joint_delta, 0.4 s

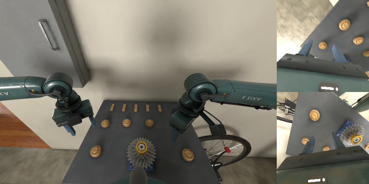R joints 94 50 -87 131 -84 92 41, 329 -156 125, -1 1 -100, -64 77 1, 56. L joints 117 59 -116 127 -80 80 -87, 355 226 116, 0 0 -100, 48 -88 0, 67. Torso joints 406. Base. Head 0 35. Camera 117 0 470, 81 0 -58, 0 -100 0

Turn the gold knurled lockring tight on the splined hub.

R485550498499484501351501 B500500500 E500500
